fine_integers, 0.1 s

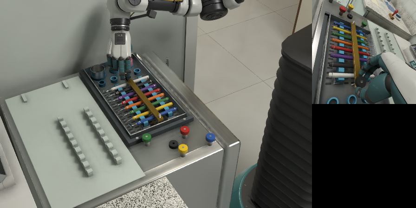R 505 -459 52, 2 3 -100, 63 77 4, 25, tips 15 26 125, 23 66 125, 6 67 126, -10 40 65, -21 39 59. Base. Camera 1115 472 901, -46 -59 -67, -78 63 -1
50540,-45934,5238,10546,29469,536,2502,1479,2645,12481,2342,6643,12549,592,6650,12568,-958,4003,6545,-2137,3943,5949,0,0,0

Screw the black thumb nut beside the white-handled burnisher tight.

50605,-45981,5317,5683,30851,570,2530,1511,2628,12494,2340,6649,12547,590,6656,12565,-961,4040,6586,-2088,3949,5884,-6,-2,1
